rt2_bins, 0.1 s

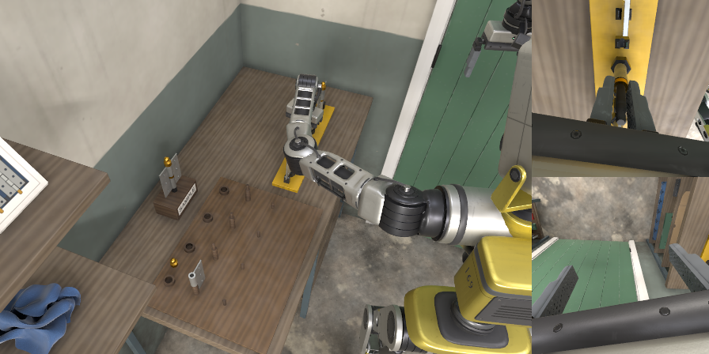R 404 -4 477, 0 0 -100, 0 100 0, 110. L 537 438 96, 0 0 -100, -44 -90 0, 16. Base. Camera -503 453 1082, 65 7 -76, 11 -99 0

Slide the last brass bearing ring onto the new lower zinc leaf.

0 128 128 128 128 128 128 0 128 128 127 128 128 128 255 128 128 128
